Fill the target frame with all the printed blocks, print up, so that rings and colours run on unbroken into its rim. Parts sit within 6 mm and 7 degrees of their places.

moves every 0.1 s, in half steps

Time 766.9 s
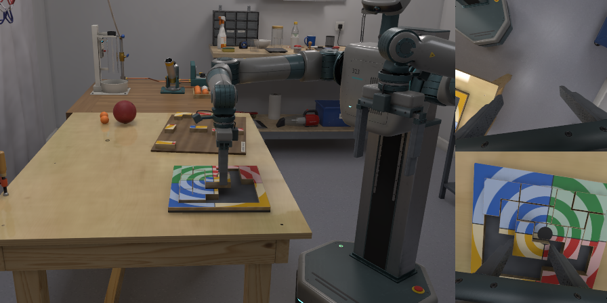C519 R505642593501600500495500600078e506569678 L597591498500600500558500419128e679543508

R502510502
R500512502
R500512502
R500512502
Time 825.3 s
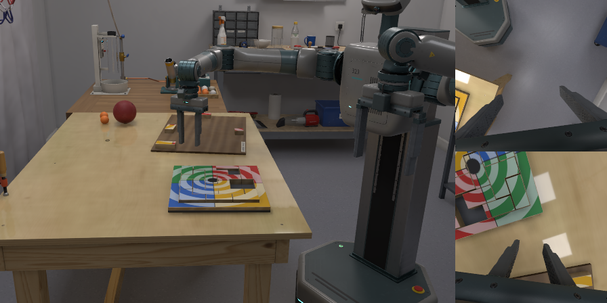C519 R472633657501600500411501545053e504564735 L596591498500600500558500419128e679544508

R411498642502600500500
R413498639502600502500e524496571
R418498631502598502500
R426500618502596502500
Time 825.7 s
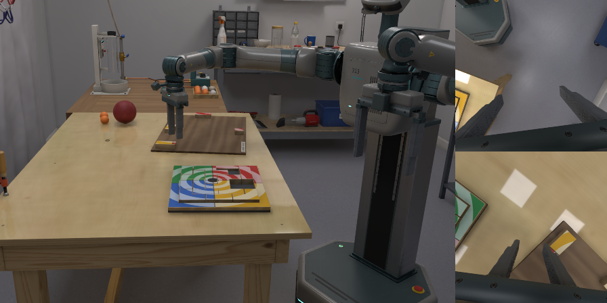C519 R459633678501600500445501584053e508564748 L596591498500600500558500419128e679543508

R438502601502590500500
R450510583502580500500
R462518562502564502500
R475524541502546502500
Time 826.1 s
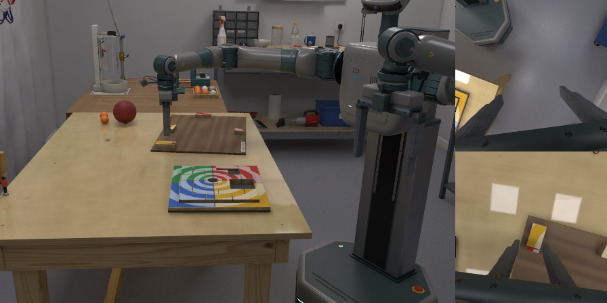C519 R449635694501600500495500600053e510565753 L596591498500600500558500419128e679543508

R485522522500528502500
R493514511
hold
R502500502
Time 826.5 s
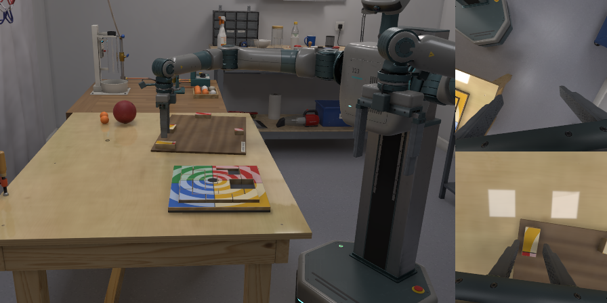C519 R447638696501600500504500600053e510566754 L596591498500600500558500419128e679543508

hold
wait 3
R502498498
hold
hold
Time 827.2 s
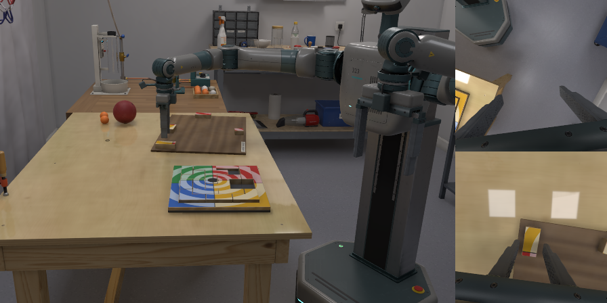C519 R447638696500600500503500600053e510566754 L596591498500600500558500419128e679543508

R502496498
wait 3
R504508500500502500500
R504520500
R504536502
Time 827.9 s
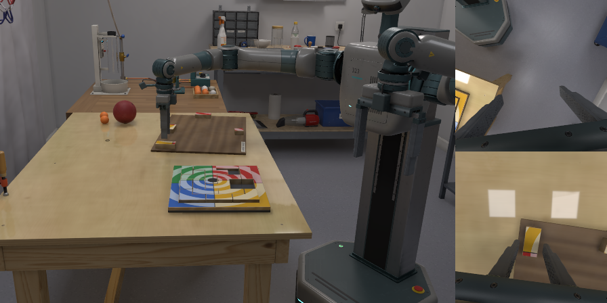C519 R447639696500600500504500600053e510567754 L596591498500600500558500419128e679543508

R502544500
R502540500
R502530500
hold
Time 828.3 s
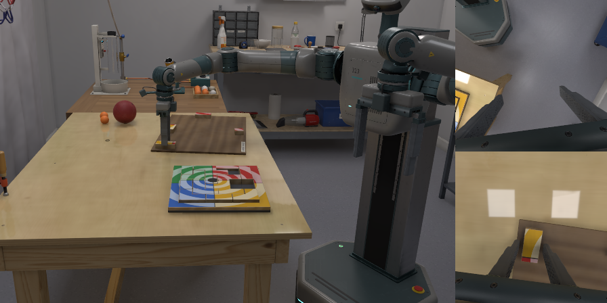C519 R447646696501600500504500600053e510569753 L596591498500600500558500419128e679543508

R502504500500500500473
R502500500
hold
hold
R502496500
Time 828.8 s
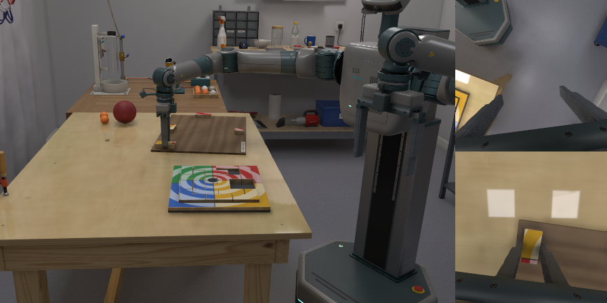C519 R447647696501600500504500600038e510570753 L596591498500600500558500419128e679543508

R502486500
R502470500
R502442500
R504424496500498502500
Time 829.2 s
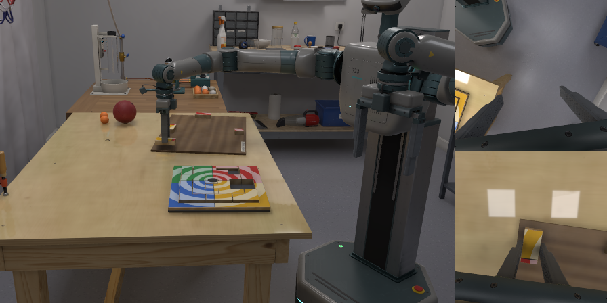C519 R447641696501600500504500600038e510568754 L596591498500600500558500419128e679543508

R516434484500492500500e496472496
R531458463500482500500
R554482434500468498500
R574492404500456500500
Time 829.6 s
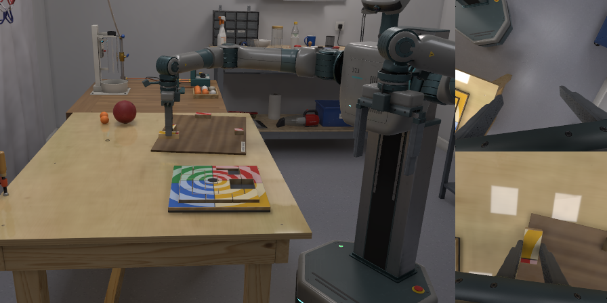C519 R453634688500600500492500600038e510565753 L596591498500600500558500419128e679543508

R593496382500446500500
R604496369500442500500
R611496364500440498500e476496431 Le494500501
R611498362500440498500e475494421
